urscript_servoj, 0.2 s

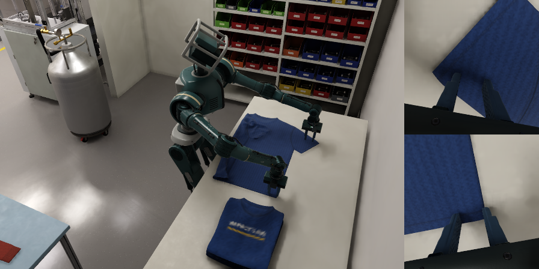R joints 87 31 -120 70 99 -60 127, 541 -232 824, -1 0 -100, 100 1 -1, 35. L joints 64 16 -50 29 51 -82 97, 624 281 825, 0 0 -100, -100 -1 0, 35. Torso joints 429. Base. Camera 732 -1418 2156, -35 70 -63, 90 43 -3
servoj([1.5196, 0.5448, -2.0921, 1.2298, 1.7285, -1.0470, 2.2172]) # right
rq_move(175) # right
servoj([1.1219, 0.2805, -0.8723, 0.5033, 0.8886, -1.4370, 1.6973]) # left
rq_move(174) # left
set_torso([0.429])
set_base([0.000, 0.000, 0.0000])

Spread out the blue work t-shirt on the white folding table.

servoj([1.5009, 0.5380, -2.0899, 1.2135, 1.7242, -1.0363, 2.2130]) # right
servoj([1.1208, 0.2654, -0.8712, 0.4653, 0.8853, -1.4119, 1.6812]) # left
